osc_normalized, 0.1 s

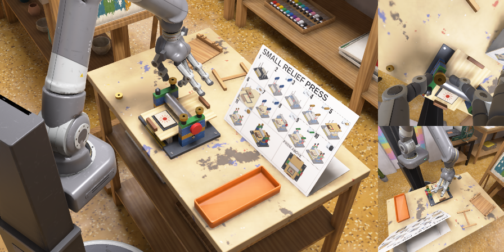R 557 13 152, 0 0 -100, 12 -99 0, 36, tips 0 -31 176, 30 124 157, 0 28 178, -30 125 157. Base. Camera -530 -834 1305, 57 41 -71, 58 -81 0

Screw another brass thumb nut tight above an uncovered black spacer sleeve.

[0.001, -0.001, 0.002, 0.004, -0.002, 0.324, 0.53, 0.000, 0.000, 0.000, 0.000, 0.000, 0.000, 0.000, 0.000, 0.000, 0.000, 0.000, 0.000, 0.000, 0.000, 0.000]
